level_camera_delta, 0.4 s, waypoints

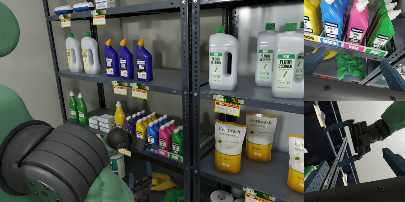R -91 643 1022, 0 -100 0, -63 0 -77, 110. L -51 539 1070, 55 50 67, 77 0 -63, 110. Base. Camera 642, -2 29 96, 100 6 0

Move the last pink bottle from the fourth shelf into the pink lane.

done
